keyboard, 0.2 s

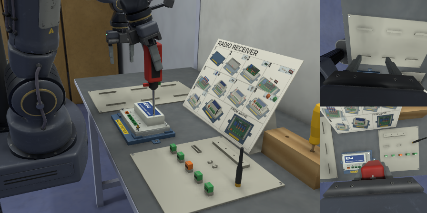R -14 197 824, 29 95 11, 37 0 -93, 42. L -158 277 1224, 0 100 0, 93 0 37, 72. Base. Camera 443, 0 37 93, 100 0 0

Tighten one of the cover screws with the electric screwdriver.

R> a33 f8 w12 x10
